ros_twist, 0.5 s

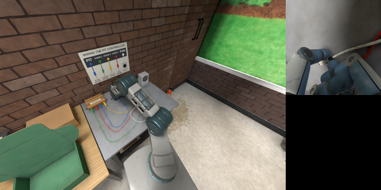R 650 -77 6, 12 -60 -79, 41 75 -52, 2, tips 0 -23 161, -16 0 125, 0 -3 146, 23 0 95. Base. Camera 13 132 738, 64 -27 -72, -39 -92 0

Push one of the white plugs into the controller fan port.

twist: {linear: {x: 0.000, y: 0.000, z: 0.006}, angular: {x: 0.00, y: 0.00, z: 0.00}}
gripper: {position: 0.000}
thumb: {thumb_x: 0.000, thumb_y: 0.004, thumb_z: -0.004}
index: {index_x: 0.000, index_y: 0.000, index_z: 0.000}
middle: {middle_x: 0.000, middle_y: 0.000, middle_z: 0.000}
ring: {ring_x: 0.000, ring_y: 0.000, ring_z: 0.000}
cmd_vel: {linear: {x: 0.000, y: 0.000}, angular: {z: 0.000}}
